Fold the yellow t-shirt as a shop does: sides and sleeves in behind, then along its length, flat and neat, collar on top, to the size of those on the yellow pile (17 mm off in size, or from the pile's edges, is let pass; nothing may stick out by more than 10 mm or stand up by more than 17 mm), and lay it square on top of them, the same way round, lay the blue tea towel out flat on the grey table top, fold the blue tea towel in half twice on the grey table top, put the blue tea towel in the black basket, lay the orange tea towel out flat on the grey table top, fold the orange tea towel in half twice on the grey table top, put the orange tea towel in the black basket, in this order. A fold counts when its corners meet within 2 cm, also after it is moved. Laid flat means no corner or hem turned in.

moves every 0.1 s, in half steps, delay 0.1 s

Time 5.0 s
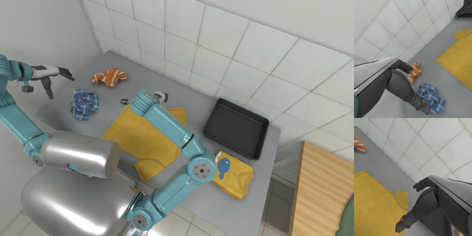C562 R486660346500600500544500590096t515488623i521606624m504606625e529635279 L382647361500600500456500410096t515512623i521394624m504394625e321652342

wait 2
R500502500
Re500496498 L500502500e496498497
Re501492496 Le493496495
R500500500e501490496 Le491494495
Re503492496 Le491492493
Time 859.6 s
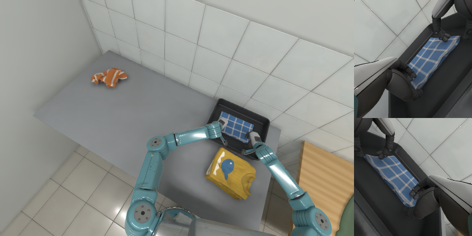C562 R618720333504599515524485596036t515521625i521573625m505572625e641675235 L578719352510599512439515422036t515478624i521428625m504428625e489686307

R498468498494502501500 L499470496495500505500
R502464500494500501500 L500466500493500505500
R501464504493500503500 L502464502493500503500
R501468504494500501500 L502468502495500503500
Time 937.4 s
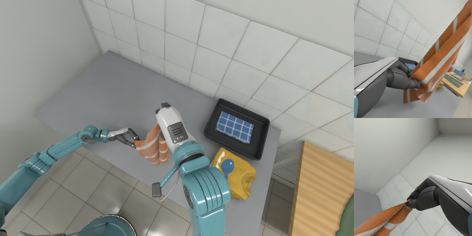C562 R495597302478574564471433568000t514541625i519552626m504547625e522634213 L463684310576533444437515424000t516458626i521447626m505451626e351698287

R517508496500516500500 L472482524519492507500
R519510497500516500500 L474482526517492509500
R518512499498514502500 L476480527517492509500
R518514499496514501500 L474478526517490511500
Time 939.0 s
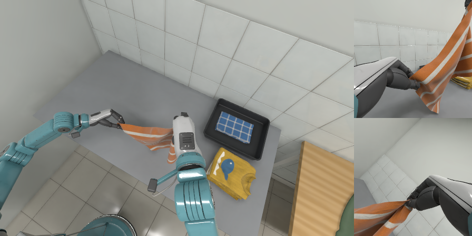C562 R506606302497577564495436577000t515541625i519552626m504546625e528637206 L447672328573565479447533422000t516458626i521447626m505451626e339682293

R500502500500502500500 L500498502
R506510501498506500500 L492490511505496505500
R512518504498510502500 L483480520513492508500
R514522504498514502500 L481474521519490511500e489470506
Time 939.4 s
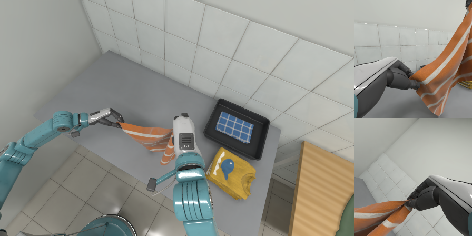C562 R507608302499577563497437577000t515541625i519552626m504546625e528637205 L446670329572567482448534422000t516458626i521447626m505451626e339682294

R510522503496514501500 L481472521519490511500
R509524505496514501500 L481470521516490513500
R509524507496512501500e503502494 L483472520514490512500
R509526507496510501500 L485470520514488514500
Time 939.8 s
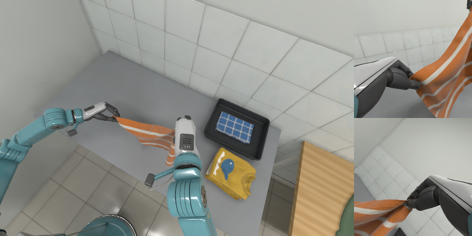C562 R510613303504579561506439579000t515542625i519552626m504546625e528638205 L441665334567574496451540423000t516458626i521447626m505451626e338676295

R507526505495510503500 L487468518514488514500
R505530505495510503500 L487466518514490514500
R507532507495510503500 L487468518514490514500
R507532507495510503500 L487466518514490514500
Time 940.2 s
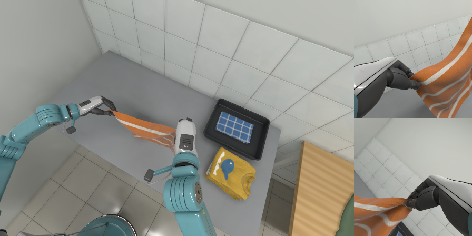C562 R511618304506581559512441580000t515542625i519552626m504546625e529640205 L438659338560580507452543423000t516458626i521447626m505451626e339670297

R507532507495510503500 L489464517514490514500
R505534507493510503500 L489462517514490514500
R505538507493510503500 L490464515514488514500
R505536507495510503500 L492464515514490514500
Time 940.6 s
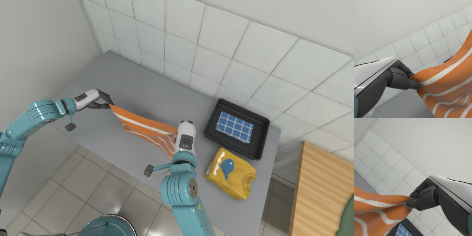C562 R513626305509583554521445581000t515542625i519552626m504546625e529642205 L435650343549585522454546424000t516458626i521447626m505451626e342663298

R505534507495510503500 L492464513512490514500
R505532507495508503500 L492468511510490512500
R503530507498506502500 L495472509511492510500
R503526505498506502500 L497476510509494509500
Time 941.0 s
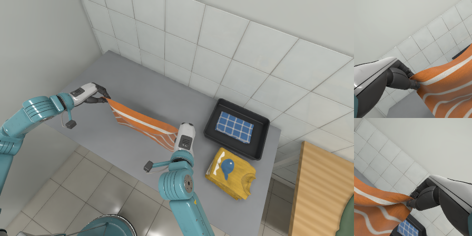C562 R514633307510585551527448581000t515542625i519552626m504546625e529644206 L433644346539586532455548425000t516458626i521447626m505451626e345657299

R503520505498506502500 L497478508507494509500
R501516504498504502500e500496498 L497484504505496505500
R500512502e500498500 L499490504504498503500
R500506500500502500500e500502500 L500492502504498503500
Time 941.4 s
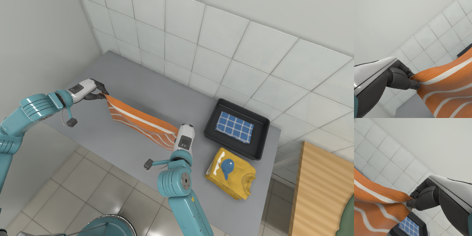C562 R514638308511586550531450581000t515542625i519552626m504546625e529645207 L432639348533587538455549426000t516458626i521447626m505451626e347653299

R500506502
L500498500
R500500500
hold
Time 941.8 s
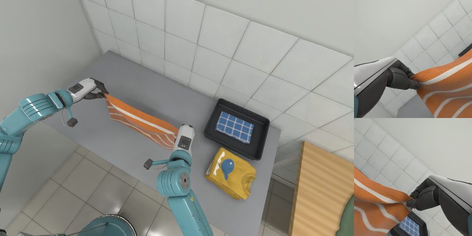C562 R514639308512586550531449580000t515542625i519552626m504546625e529646207 L432639348532586539455550426000t516458626i521447626m505451626e348652299

hold
hold
hold
hold
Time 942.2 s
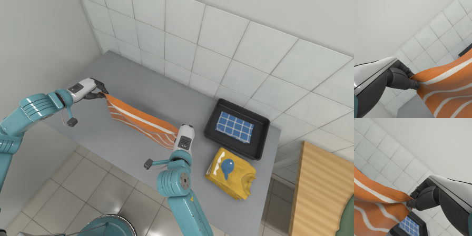C562 R514639308512586550531449580000t515542625i519552626m504546625e529646207 L432639348532586539455550426000t516458626i521447626m505451626e348652299

hold
hold
hold
hold
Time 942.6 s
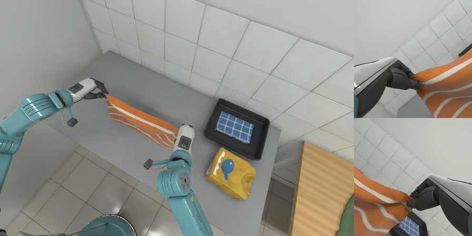C562 R514638308512586550531449580000t515542625i519552626m504546625e529646207 L432639348532586539455550426000t516458626i521447626m505451626e348652299

R502500502 L500500502
R503502507498500500500 L503500507
R506504513 L506504513500500502500
R512506518498502500500 L507506519
R515508522 L509506524
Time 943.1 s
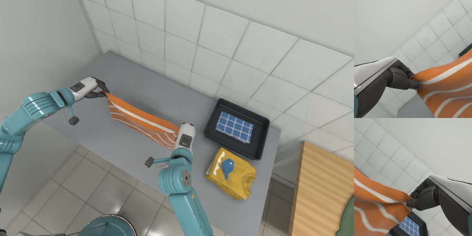C562 R516639310512586549531450581000t515542625i519552626m504546625e529646208 L433639350531587539455549426000t516458626i521447626m505451626e349652299

R515508524 L510508526500498502500
R517508525498502500500 L512508528
R515508524 L510508528500498502500
R515508524 L510508528
